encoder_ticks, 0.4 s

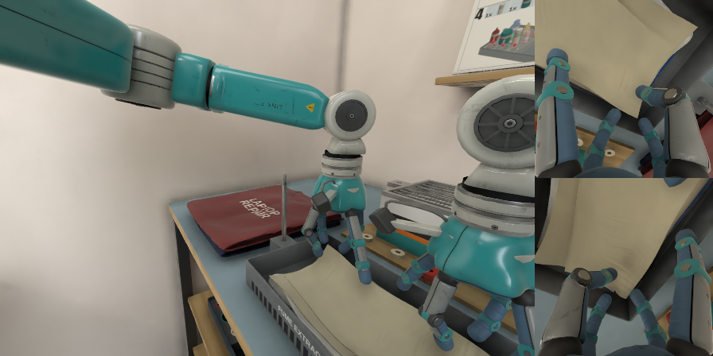R joints 79 13 -74 78 77 -86 116, 434 31 50, 0 1 -100, 79 -61 0, 27, tips 0 -20 123, 78 0 121, 0 20 123, -32 0 123. L joints 75 46 -78 87 -94 79 -161, 505 202 53, -1 0 -100, -80 60 1, 29, tips 0 28 123, 82 0 119, 0 -15 123, -36 0 123. Torso joints 430. Base. Head 39 15. Camera 150 59 272, 75 61 -26, 63 -78 0
2944,2199,1204,2933,2924,1069,3369,27,0,-20,123,78,0,121,0,20,123,-32,0,123,2905,2574,1157,3037,974,2943,214,29,0,28,123,82,0,119,0,-15,123,-36,0,123,430,0,0,2048,2491,2218

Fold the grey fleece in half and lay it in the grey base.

2946,2200,1206,2931,2925,1068,3366,30,0,-20,123,78,0,121,0,23,123,-32,0,123,2909,2572,1158,3033,977,2946,212,29,0,28,123,82,0,119,0,-15,122,-37,0,123,430,0,0,2048,2491,2218
